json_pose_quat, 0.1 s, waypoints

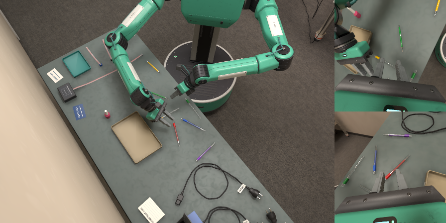R 749 -115 61, 21 74 -64, 96 -27 1, 30. L 623 -112 116, 13 -53 -84, -77 47 -42, 30. Camera 1372 -21 1472, -43 -8 -90, -17 99 0
{"right": {"position": [0.749, -0.115, 0.061], "rotation": [0.254, -0.721, -0.549, -0.339], "gripper": 0.030}, "left": {"position": [0.623, -0.112, 0.116], "rotation": [0.062, 0.430, -0.856, 0.278], "gripper": 0.030}}

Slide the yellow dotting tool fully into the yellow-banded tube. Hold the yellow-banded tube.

{"right": {"position": [0.743, -0.122, 0.059], "rotation": [0.282, -0.673, -0.606, -0.317]}, "left": {"position": [0.572, -0.144, 0.106], "rotation": [0.143, 0.429, -0.854, 0.256]}}
